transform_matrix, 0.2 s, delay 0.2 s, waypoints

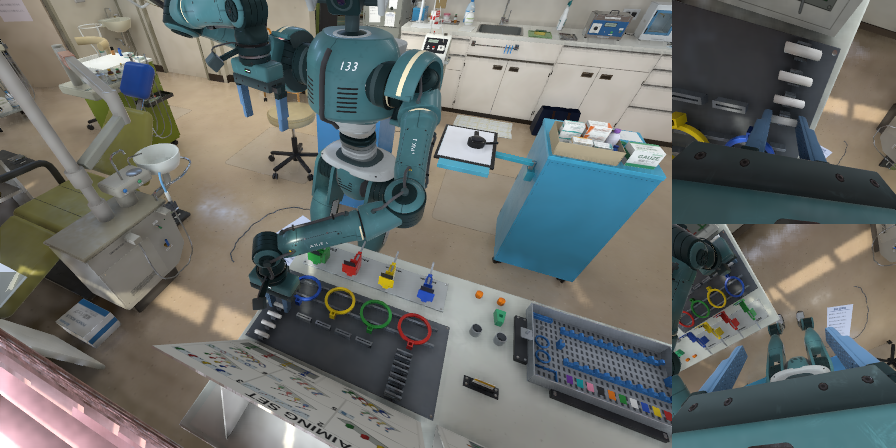R 352 -4 1228, 0 0 -100, 0 -100 0, 110. L 537 166 845, 1 0 -100, 27 -96 0, 34. Base. Camera 780 549 1533, -57 -46 -69, -63 78 0
right matrix: 1.000 -0.001 0.000 0.352 -0.001 -1.000 0.001 -0.004 0.000 -0.001 -1.000 1.228; gripper: 0.110
left matrix: 0.964 0.266 0.006 0.537 0.266 -0.964 -0.002 0.166 0.005 0.003 -1.000 0.845; gripper: 0.034
base: 0.000 0.000 0.000

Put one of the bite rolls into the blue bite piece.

right matrix: 1.000 -0.001 0.000 0.352 -0.001 -1.000 0.001 -0.004 0.000 -0.001 -1.000 1.227
left matrix: 0.967 0.254 0.001 0.521 0.254 -0.967 0.003 0.184 0.002 -0.003 -1.000 0.876; gripper: 0.000
